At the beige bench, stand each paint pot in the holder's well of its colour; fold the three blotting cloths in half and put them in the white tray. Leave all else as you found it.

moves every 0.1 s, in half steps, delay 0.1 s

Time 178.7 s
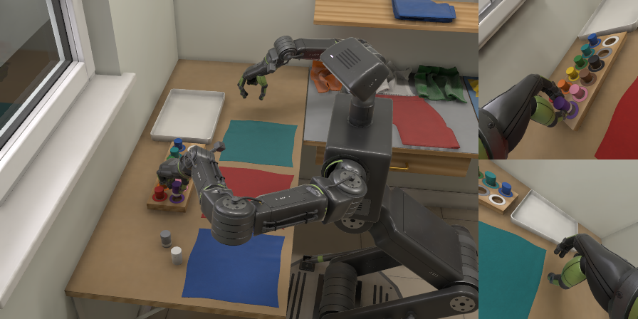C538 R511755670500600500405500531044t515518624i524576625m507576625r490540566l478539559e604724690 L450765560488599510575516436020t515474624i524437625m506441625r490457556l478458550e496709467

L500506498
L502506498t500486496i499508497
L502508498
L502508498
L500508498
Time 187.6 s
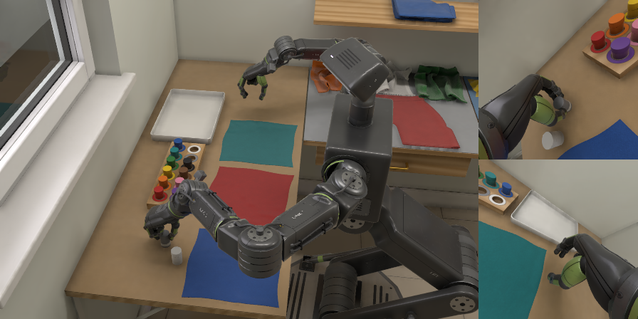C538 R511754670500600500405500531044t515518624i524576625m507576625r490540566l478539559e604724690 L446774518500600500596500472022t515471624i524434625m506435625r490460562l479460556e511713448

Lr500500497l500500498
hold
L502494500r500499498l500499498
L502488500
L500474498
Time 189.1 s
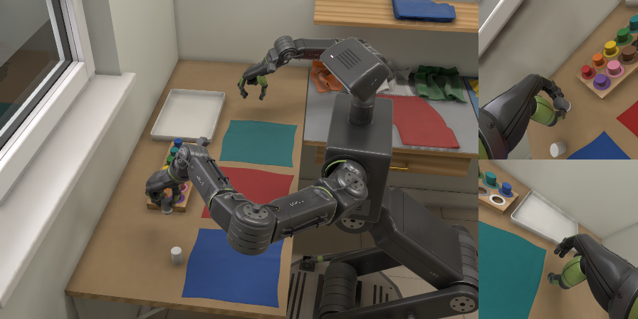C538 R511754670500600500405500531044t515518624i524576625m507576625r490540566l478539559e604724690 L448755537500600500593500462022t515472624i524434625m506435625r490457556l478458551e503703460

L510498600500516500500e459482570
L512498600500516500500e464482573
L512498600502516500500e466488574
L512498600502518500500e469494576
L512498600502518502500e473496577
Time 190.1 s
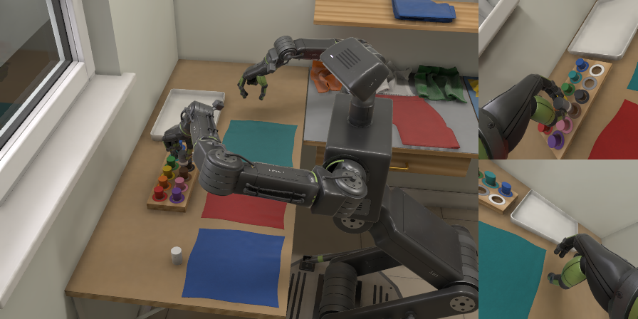C538 R511755670500600500405500531044t515518624i524576625m507576625r490540566l478539559e604724691 L454755589501600500578499437022t515472624i524434625m506435625r490457556l478458551e489699499

L511504582502514500500e497512574
L509512563502510500500
L507522543500508502500
L504528522
L503532505
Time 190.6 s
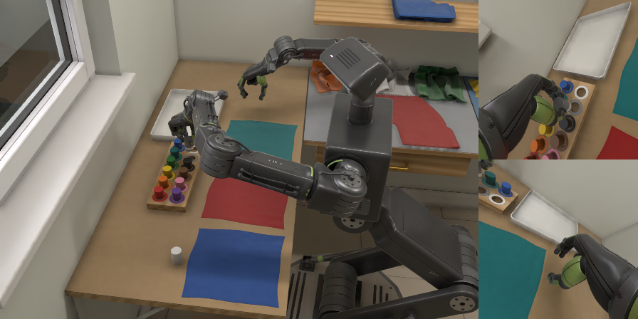C538 R511755670500600500405500531044t515518624i524576625m507576625r490540566l478539559e604724691 L456758609501600500570499428022t515472624i524434625m506435625r490457556l478458551e488703516

L500526498502500500500
L502518498
L502508498
hold
L502498498
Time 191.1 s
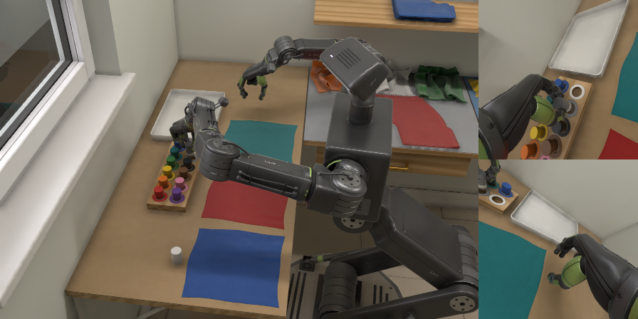C538 R511755670500600500405500531044t515518624i524576625m507576625r490540566l478539559e604724691 L456764610501600500569500428022t515472624i524434625m506435625r490457556l478458551e487707517

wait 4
L502496498
L501496496
hold
L502496498
hold
hold
L502500498
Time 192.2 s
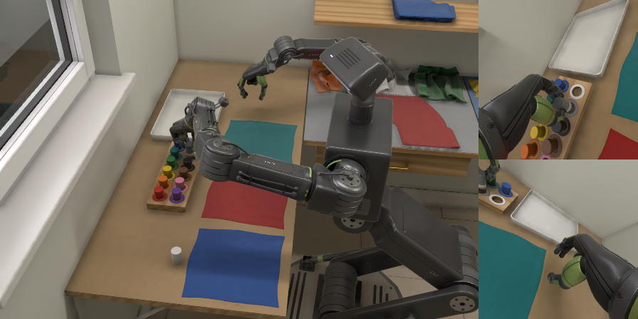C538 R511755670500600500405500531044t515518624i524576625m507576625r490540566l478539559e604724691 L456764610501600500569500428022t515472624i524434625m506435625r490457556l478458551e487707517

L502502498
L503504495
L503504495
L502504498
L500506498
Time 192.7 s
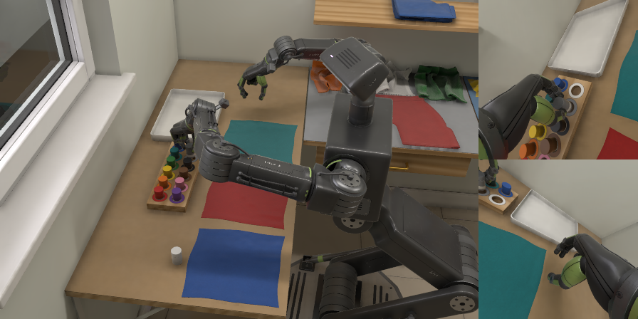C538 R511755670500600500405500531044t515518624i524576625m507576625r490540566l478539559e604724691 L456766609501600500569500428022t515472624i524434625m506435625r490457556l478458551e487707517

L502506498
L502506498
L502506498
L502506498
L502506500
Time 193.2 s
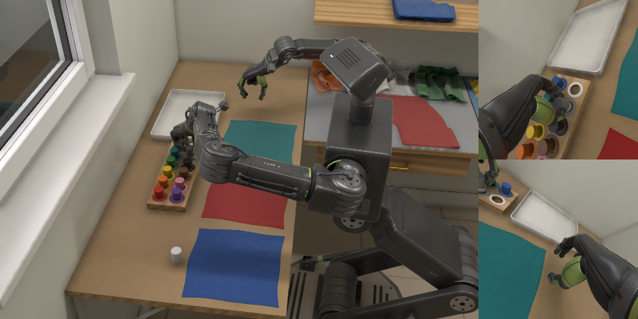C538 R511755670500600500405500531044t515518624i524576625m507576625r490540566l478539559e604724691 L456768609501600500569500428022t515472624i524434625m506435625r490457556l478458551e487709517

L502506500
L502506498
L502506498
L500504498
L500502498
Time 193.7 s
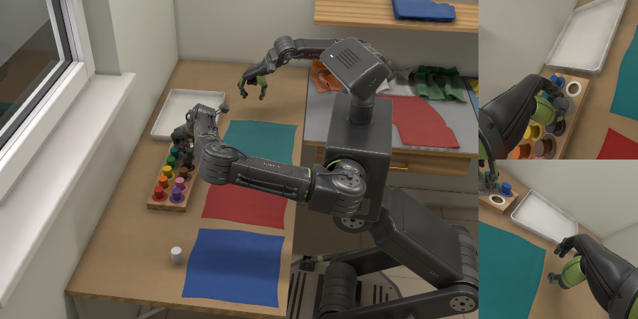C538 R511755670500600500405500531044t515518624i524576625m507576625r490540566l478539559e604724691 L457770610501600500569500428022t515472624i524434625m506435625r490457556l478458551e487710517

L502500498
L502500498
L502500498
hold
hold
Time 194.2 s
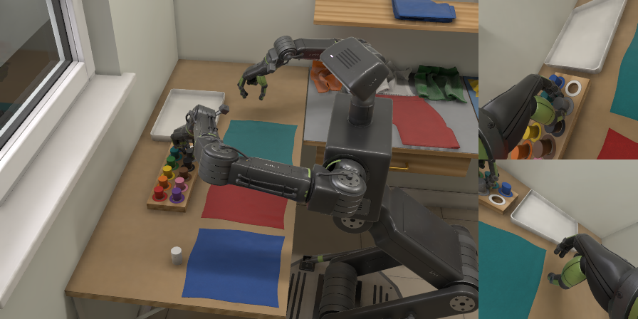C538 R511755670500600500405500531044t515518624i524576625m507576625r490540566l478539559e604724691 L456771609501600500569500428022t515472624i524434625m506435625r490457556l478458551e486710517

L502498498
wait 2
Lt500494499i499504499m500504499
Lt500499500i500501500m500501500
Lt500502500i500498500m500498500
Lt500503500i500495500m500495500
Li500496500m500496500
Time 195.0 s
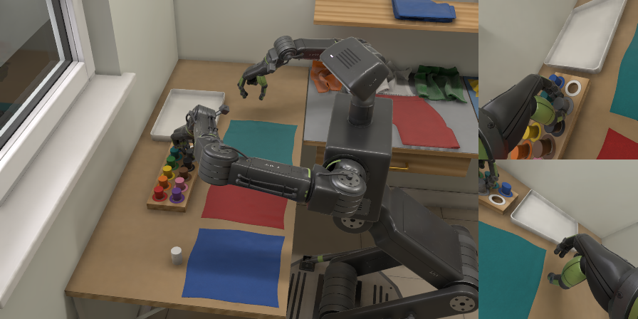C538 R511755670500600500405500531044t515518624i524576625m507576625r490540566l478539559e604724691 L456771609501600500569500428026t515474624i524433625m506433625r490457556l478458551e486710517

Lt500502500i500498500m500497500
Lt500502500i500499500r500501502l500500503
Lm500499500r500502506l500501504
Lr500501504l501503506
Lm500499500r500501506l501502503
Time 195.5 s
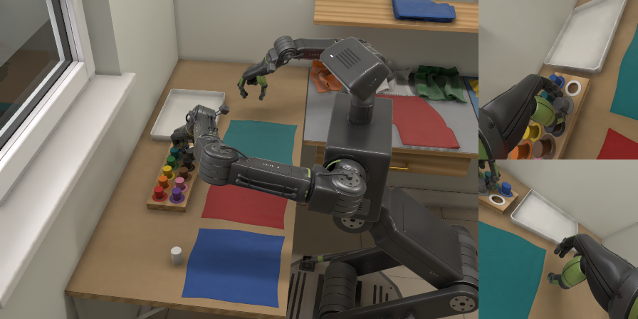C538 R511755670500600500405500531044t515518624i524576625m507576625r490540566l478539559e604724691 L456771609501600500569500428032t514477624i524429625m506429625r490458558l478458553e486710517

Lt501501500r500501505l500500502
Lr500501504l500500502
Lr500500502
L502494498t500506500i500493500m500494500r500500501
L502488498l501500501
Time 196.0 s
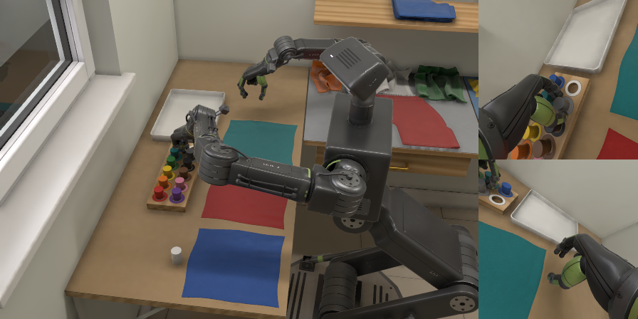C538 R511755670500600500405500531044t515518624i524576625m507576625r490540566l478539559e604724691 L456771609501600500569500428034t515478624i524429625m506428625r490460565l478460558e486710517

L502474498i500495500e504482501
L502460498e506472501
L502452489500498500500l500501501
L501452473500496500500
L502462453500494500500
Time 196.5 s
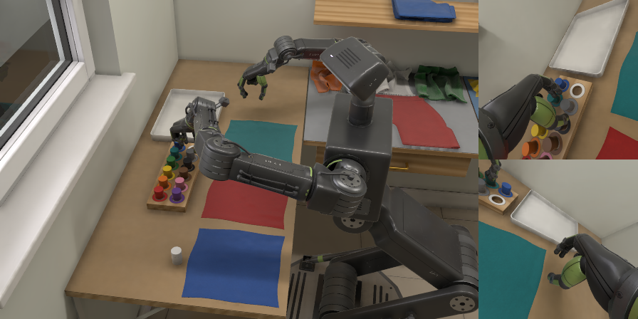C538 R511755670500600500405500531044t515518624i524576625m507576625r490540566l478539559e604724691 L457762608501600500570500429046t515483624i524423625m506423625r490460566l479461559e487705516

L504474432500490500500
L507486415500486500500
L507494405500484500500e510482420
L508500400498484500500e514484419
L508500400498484500500e517492417
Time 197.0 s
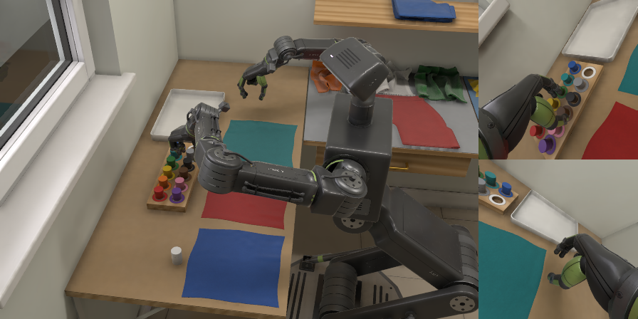C538 R511755670500600500405500531044t515518624i524576625m507576625r490540566l478539559e604724691 L457758587500600501578500437046t515483624i524423625m506423625r490460566l478461560e488700499

L508500400500484500500e521498416
L506500399500484500500e527500415
L506498399498486498500e530504418
L508498398498484498500e536504417
L508500398498484500500e541508420
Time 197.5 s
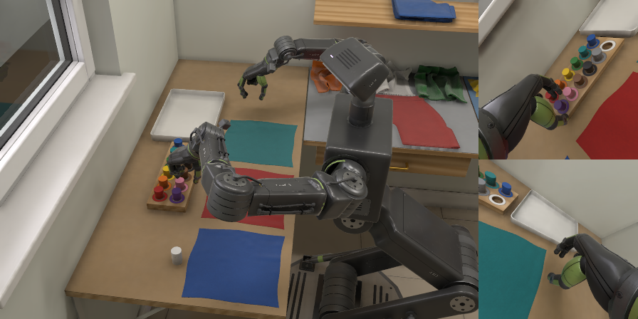C538 R511754670500600500405500531044t515518624i524576625m507576625r490540566l478539559e604724690 L459758561500600500586500449046t515483624i524423625m506423625r490460566l478461560e495700476

L506500401500484500500e545514421
L506500401500484500500e550516424
L506500403498486500500
L505502405498486500500
L502504412500486498500
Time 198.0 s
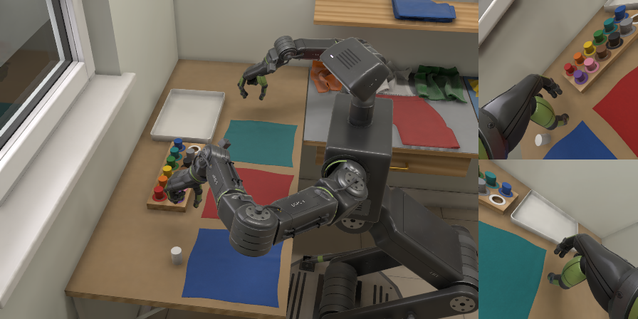C538 R511754670500600500405500531044t515518624i524576625m507576625r490540566l478539559e604724690 L461759532499600500593501464046t515483624i524423625m506423625r490460566l478461560e510705451

L500506420500488498500
L500508429498490500500
L498510431498492500500
L496510433500492500500
L495508438500492500500
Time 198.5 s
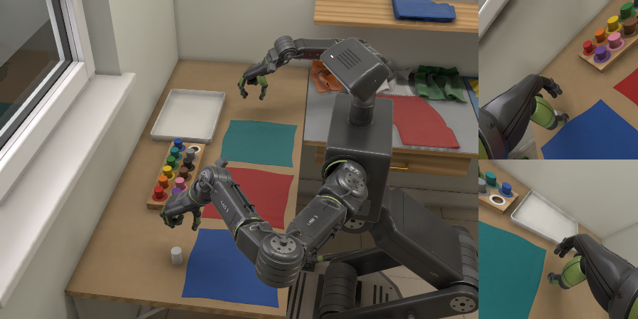C538 R511754670500600500405500531044t515518624i524576625m507576625r490540566l478539559e604724690 L460762512500600500596500473046t515483624i524423625m506423625r490460566l478461560e523713439

L496508444500492500500
L497506458500494500500
L498504472500496500500
L499500484
hold
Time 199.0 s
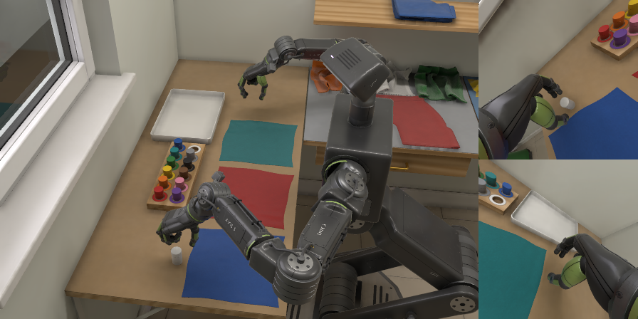C538 R511754670500600500405500531044t515518624i524576625m507576625r490540566l478539559e604724690 L460763502500600501597500477046t515483624i524423625m506423625r490460566l478461560e529718435

hold
hold
L500500500
hold
L498502502
L498502502
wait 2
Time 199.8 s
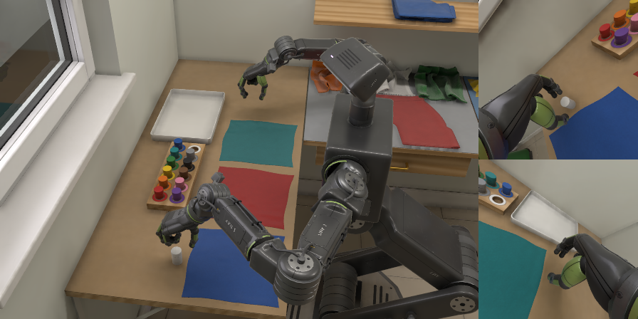C538 R511754670500600500405500531044t515518624i524576625m507576625r490540566l478539559e604724690 L460764502500600500597500477046t515483624i524423625m506423625r490460566l478461560e529718435

L496502501
L490508500
L484514501
L482520502e484490511
L484526501498498500500
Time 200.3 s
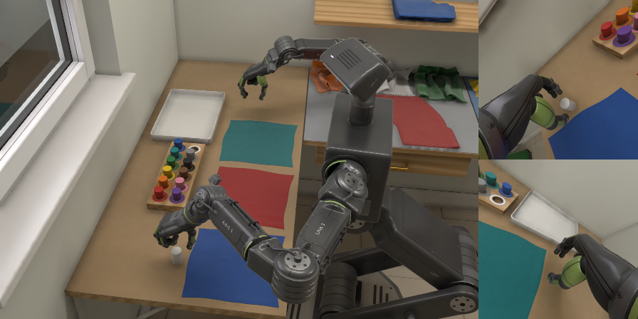C538 R511754670500600500405500531044t515518624i524576625m507576625r490540566l478539559e604724690 L457766502500600500597500477046t515483624i524423625m506423625r490460566l478461560e528718435

L488528500
L496528501
L500524498
L500516500
L500510500
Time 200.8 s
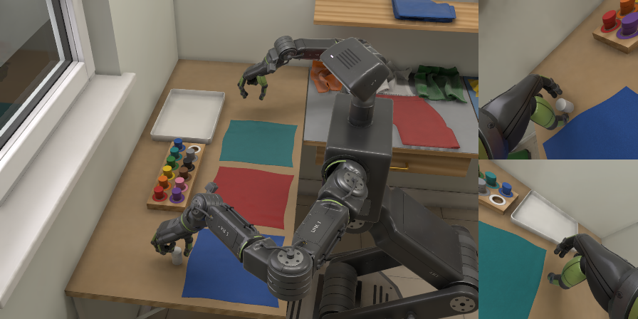C538 R511754670500600500405500531044t515518624i524576625m507576625r490540566l478539559e604724690 L455773502500600499598500478046t515483624i524423625m506423625r490460566l478461560e525717437

L500504500
hold
hold
Lt500495500i500504500m500505500
hold
Li500504500m500505500
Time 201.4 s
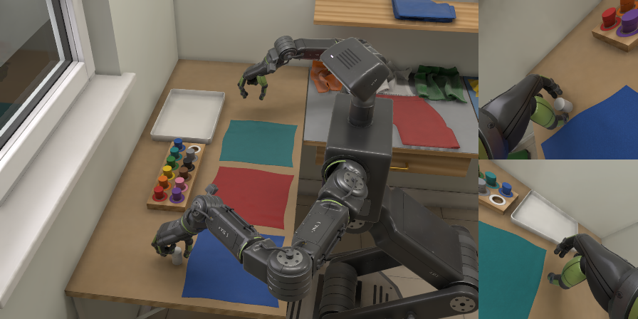C538 R511754670500600500405500531044t515518624i524576625m507576625r490540566l478539559e604724690 L455774502500600499598500478039t515480624i524426625m506426625r490460566l478461560e525717437

Lt500496500i500504500m500505500
Li500504500m500505500
Lt500497500i500504500m500505500
Lt500497500i500504500m500505500
Lt500496500i500504500m500505500
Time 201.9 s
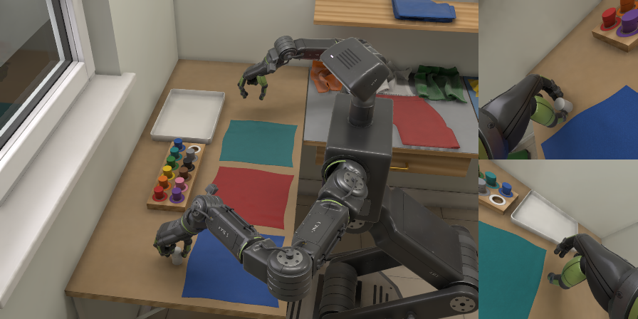C538 R511754670500600500405500531044t515518624i524576625m507576625r490540566l478539559e604724690 L455774502500600499598500478028t515476624i524432625m506434625r490460566l478461560e525717437

Lt500496500i500504500m500505500
Lt500501500i500504500m500501500
Li500504500
Lt500494499i500501500m500503499
Lt501487497i499502499m500505498r500500497l501499498
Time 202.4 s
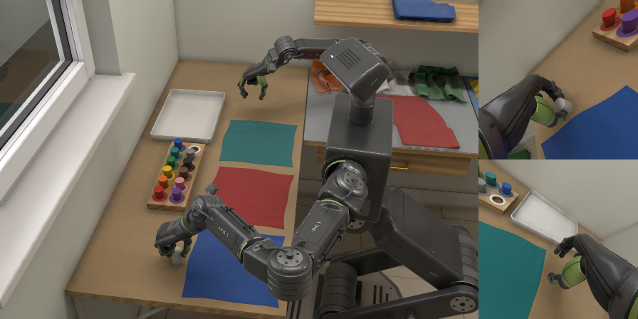C538 R511754670500600500405500531044t515518624i524576625m507576625r490540566l478539559e604724690 L455774502500600499598500478024t515476624i524436626m506437625r490460566l478461560e525717437

Lt501489498i499501499
Li499503499r500500497l501499497
Lt500491498i500504499m500505498r500500497
Ll500500498
Lr500500497l500500498
Li499504499l500500498
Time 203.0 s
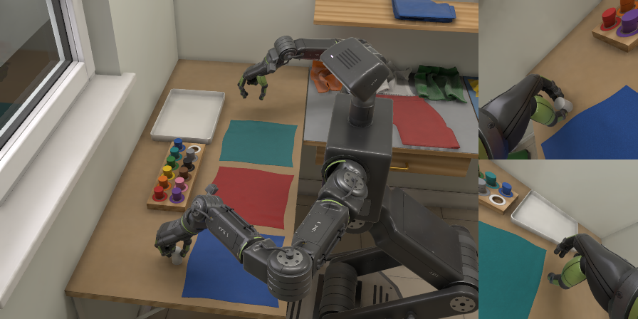C538 R511754670500600500405500531044t515518624i524576625m507576625r490540566l478539559e604724690 L455774502500600499598500478022t515473624i524435625m506437625r490460561l479460556e525717437

Lr500499497l500499498
L500492500
L500482500r500499498l500499498
L500468500
L500456500
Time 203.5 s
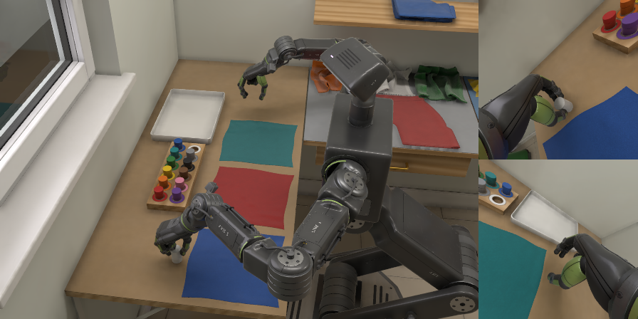C538 R511754670500600500405500531044t515518624i524576625m507576625r490540566l478539559e604724690 L455770502500600500598500478022t515473624i524435625m506437625r490459557l478459552e526717436

L498446500r500499499l500499499
L499438504
L500446518500504498500
L499456537500506498500
L500472559500508500500e465466528
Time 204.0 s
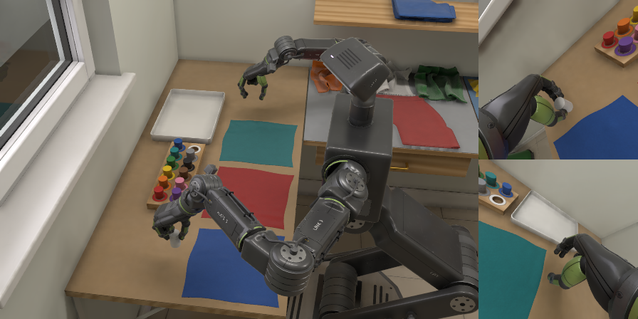C538 R511754670500600500405500531044t515518624i524576625m507576625r490540566l478539559e604724690 L455757506500600500597500476022t515473624i524435625m506437625r490458556l478458551e523713438

L500484578500510500500e456462536
L502494589500512500500e448464545
L501498596502512500500
L502500598502512500500
L502500598502512500500
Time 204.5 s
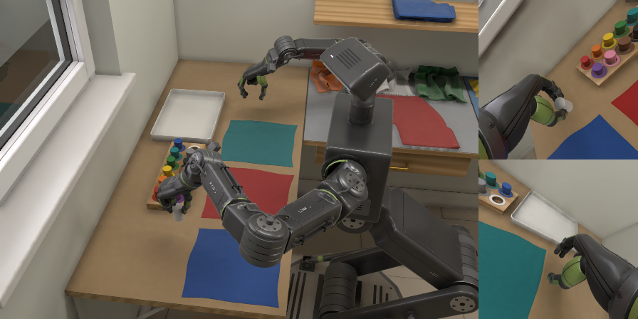C538 R511754670500600500405500531044t515518624i524576625m507576625r490540566l478539559e604723690 L455755527500600500594500467022t515473624i524435625m506437625r490458556l478458551e512705448

L502498598500514500500e449474570
L501498596500514500500e454474573
L502498598502512500500e456480574
L502498598502512502500e459486578
L503500595500512502500e463490579
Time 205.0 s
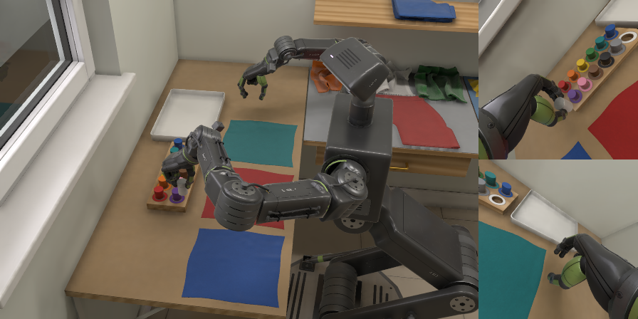C538 R511754670500600500405500531044t515518624i524576625m507576625r490540566l478539559e604724690 L456755554501600500590499456022t515473624i524435625m506437625r490458556l478458551e499699468

L503498595502514500500e468492582
L502498598502514500500
L501498596502512500500
L501496596502512502500
L503498595500514502500e485502587
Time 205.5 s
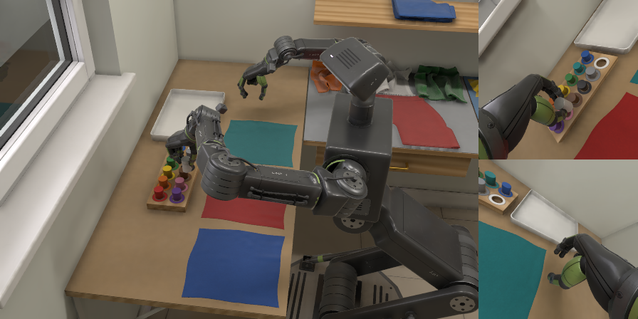C538 R511755670500600500405500531044t515518624i524576625m507576625r490540566l478539559e604724690 L457755583501600500583499444022t515473624i524435625m506437625r490458556l478458551e490698494

L504496597502514500500t500489498i499505499m500506498r499499499e492500589
L503498595502512500500t500489497
L501498594502512502500t501488497m500507497
L501498594502512502500t501487497i499506498
L503502585502512500500
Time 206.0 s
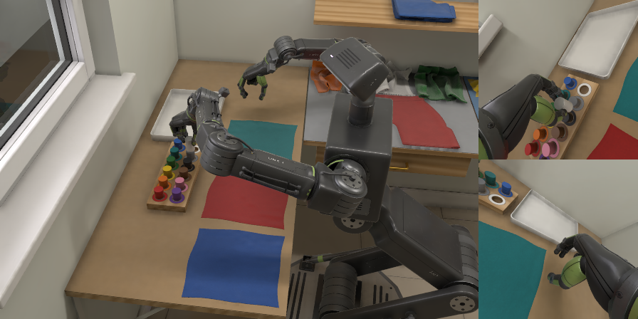C538 R511755670500600500405500531044t515518624i524576625m507576625r490540566l478539559e604724691 L457755607501600500576500435022t515473624i523435625m506437625r489457556l478458551e489699514

L504508571500510502500
L502518549500506502500
L502526528502504502500
L500530510e495532513
L500528500
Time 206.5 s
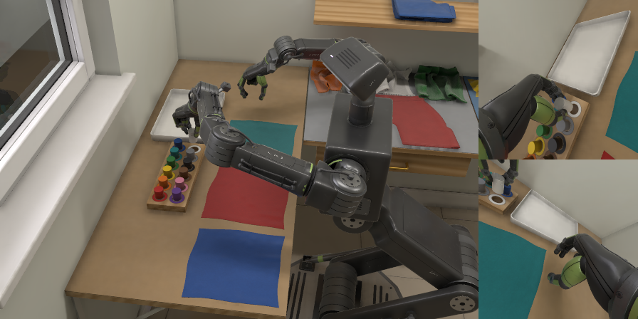C538 R511755670500600500405500531044t515518624i524576625m507576625r490540566l478539559e603724691 L457761622501600500572500430022t515473624i523435625m507437625r489457556l478458551e490708530

L502520498
L502512498
hold
hold
hold
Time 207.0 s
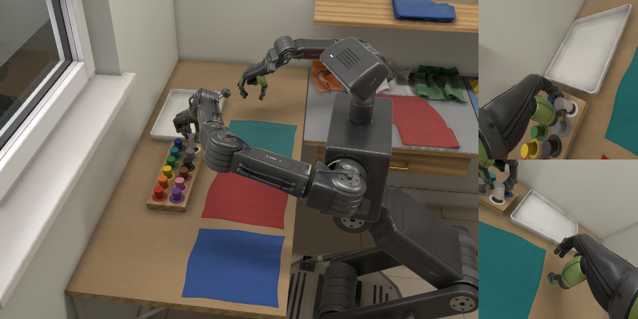C538 R511755670500600500405500531044t515518624i524576625m507576625r490540566l478539559e604724691 L457764622500600501572500430022t515473624i523435625m507437625r489457556l478458551e489710530

hold
hold
L504494497
hold
hold
L501498496
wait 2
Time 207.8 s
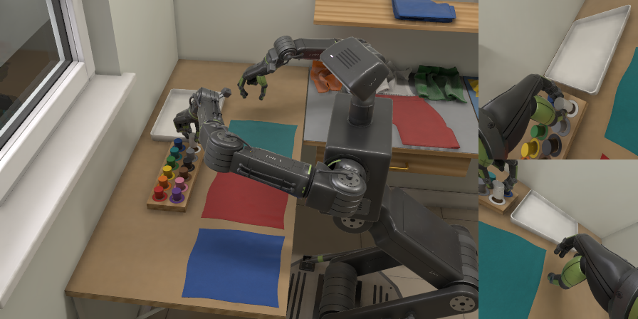C538 R511755670500600500405500531044t515518624i524576625m507576625r490540566l478539559e604724691 L458764622500600501572500430022t515473624i523435625m507437625r489457556l478458551e489710529

L502498498
L501500496
L501504496
L501506496
L503506495
L502506498
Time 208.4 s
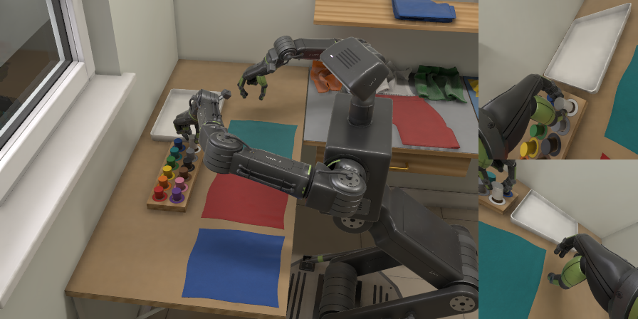C538 R511755670500600500405500531044t515518624i524576625m507576625r490540566l478539559e604724691 L458765622500600501572500430022t515473624i523435625m507437625r489457556l478458551e489710529

L502506498
L502508498
L502508498
L502508498
L502506498
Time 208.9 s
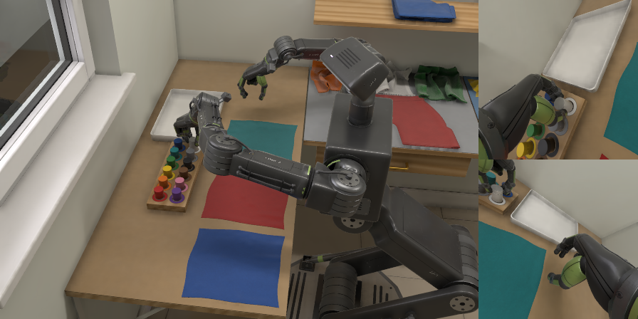C538 R511755670500600500405500531044t515518624i524576625m507576625r490540566l478539559e604724691 L458768621500600501572500430022t515473624i523435625m507437625r489457556l478458551e489712529

L502506498
L502506498
L502508498
hold
L502502500
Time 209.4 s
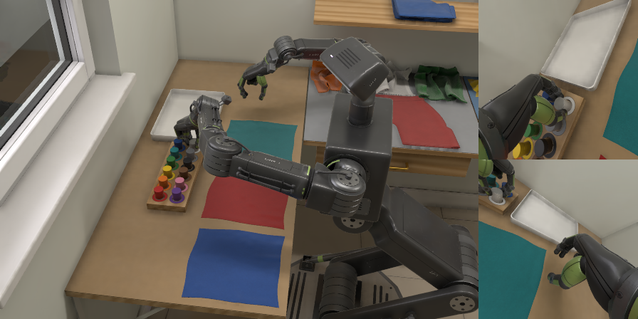C538 R511755670500600500405500531044t515518624i524576625m507576625r490540566l478539559e604724691 L458770621500600501572500430022t515473624i523435625m507437625r489457556l478458551e488713529

hold
L502500498
hold
L502500498
hold
hold
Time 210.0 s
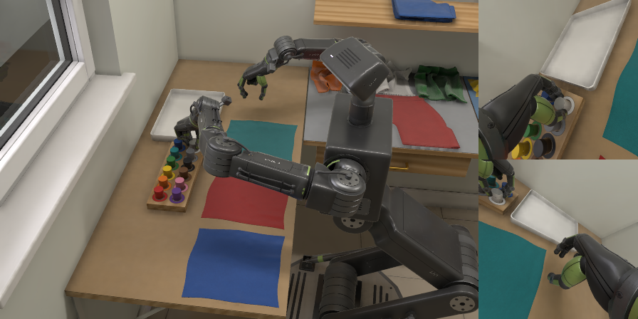C538 R511755670500600500405500531044t515518624i524576625m507576625r490540566l478539559e604724691 L458771622500600501572500430022t515473624i523435625m507437625r489457556l478458551e488713529

Lt500493498i500503499m500503499
Lt501500500i500500501m500501500
Lt500502500i500498500m500498500
Lt500504500i500496500m500496500
L502500498t500505500i500494500m500492500r500501502l500501501
Lt499503500i500496500r501503503l501503503
Lr500502506l500501503
Lt500499500m500499500r500501504l501501505
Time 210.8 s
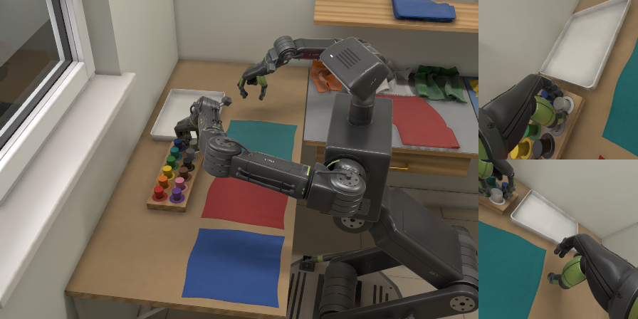C538 R511755670500600500405500531044t515518624i524576625m507576625r490540566l478539559e604724691 L458771621500600501572500430034t515478624i524429625m507429625r490459558l478459553e488714529

Lt500499500l501501504
Lr500500502l500500503
Lr500500502l500500502
Lr500500502
Lr500500502
L500494498t500503500i500497500m500497500r500500502
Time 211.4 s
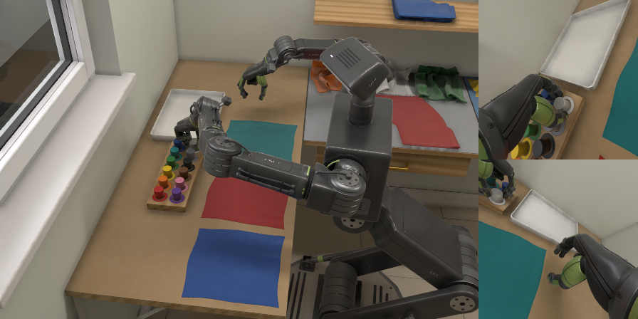C538 R511755670500600500405500531044t515518624i524576625m507576625r490540566l478539559e604724691 L458771621500600501572500430034t515478624i524429625m507428625r490460564l478460559e488714529

L500488498r500500502l501501501
L502478498
L502466498
L505458495500498500500
L511454492500494500500
